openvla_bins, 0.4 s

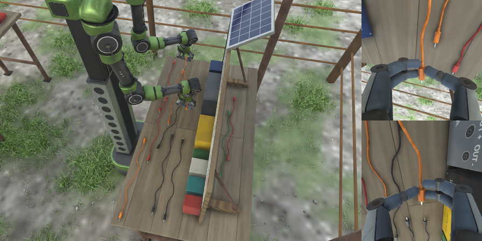R 44 -87 1658, 16 51 84, 97 7 -23, 6, tips 0 -13 127, 12 9 130, -12 11 131. L 43 -446 1893, 18 49 85, -97 -5 24, 6, tips 0 12 127, 12 -10 130, -12 -11 131. Base. Camera 2248, 0 -56 -83

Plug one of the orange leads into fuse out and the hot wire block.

119 121 120 134 137 122 0 128 128 128 128 128 128 128 128 128 107 122 123 132 131 126 0 128 128 128 128 128 128 128 128 128 128 128 128
